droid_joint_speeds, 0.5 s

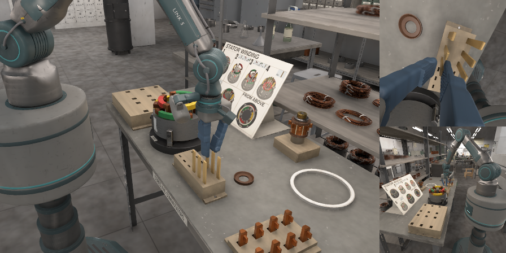R joints 62 43 105 0 32 -133, 283 -479 105, 0 1 -100, -94 33 0, 13. Torso joints 256. Base. Camera -292 -941 567, 65 60 -46, 68 -74 0

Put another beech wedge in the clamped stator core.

[0.00, 0.00, 0.00, 0.00, 0.00, 0.00, 1.00, 0.000, 0.000, 0.000, 0.000]
